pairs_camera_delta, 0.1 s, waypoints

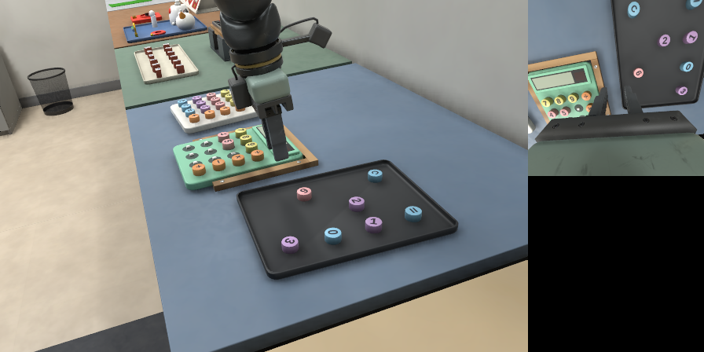R 19 -44 663, 20 83 52, 23 48 -85, 30. Camera 369, -10 -86 -51

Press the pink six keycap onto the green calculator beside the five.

position x=+9 y=+9 z=-8 rotation rx=+0.4 ry=+4.1 rz=+2.7
